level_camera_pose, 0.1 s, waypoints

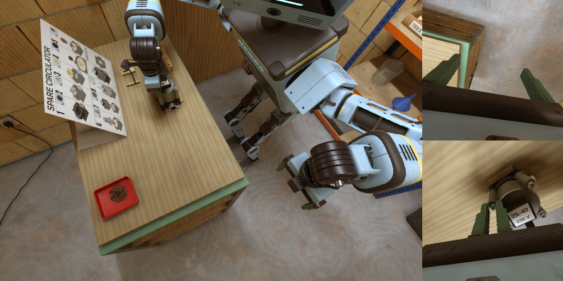R -184 691 518, 1 100 1, -11 0 99, 13. L 247 606 136, 0 100 0, 46 0 -89, 110. Base. Camera 838, 2 91 41, 100 -3 0
R454673380501600501489500599013 L562652284500600500546500411110 B500500500

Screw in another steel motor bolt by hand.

R453673379500600501440500580013 B500499500
